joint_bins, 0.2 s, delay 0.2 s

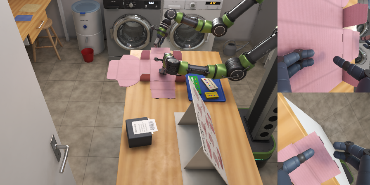R joints 6 31 78 36 -82 110, 719 -223 19, 21 -5 -98, -44 -90 -5, 40, tips 0 -29 129, 12 28 130, -12 28 130. L joints -1 31 67 74 -86 83, 693 30 29, 23 -55 -80, -13 -83 54, 40, tips 0 29 129, 12 -28 130, -12 -28 131. Torso joints 606. Base. Camera 794 1318 1025, 3 -72 -69, -100 -4 0

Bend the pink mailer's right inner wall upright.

126 128 127 127 130 129 81 128 128 128 128 128 128 128 128 128 128 129 121 128 130 122 81 128 128 128 128 128 128 128 128 128 128 128 128 128
